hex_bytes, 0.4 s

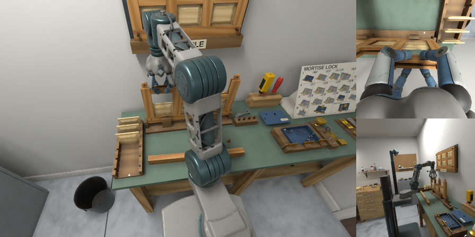R -74 434 568, 0 100 0, -81 0 59, 36, tips 0 -27 157, 27 0 157, 0 28 157, -28 0 157. Base. Head -9 49. Camera 656, 0 75 66, 100 0 0

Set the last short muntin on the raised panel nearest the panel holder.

806803A23800800800DDF800800800800800800800800800800800800800800800800800
